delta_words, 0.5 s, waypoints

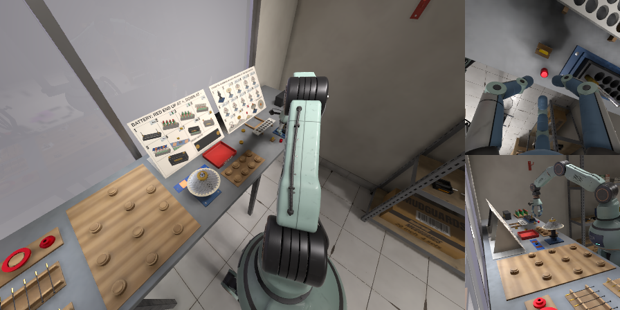R 294 601 714, 0 100 -1, 74 0 67, 37, tips 0 -26 147, 23 13 147, -22 14 147. Base. Camera 673, 0 74 67, 100 0 0

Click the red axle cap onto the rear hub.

R right 1 down 59 away 4 ccw 1 close 1t500500500i500500499m500500500 B500500500
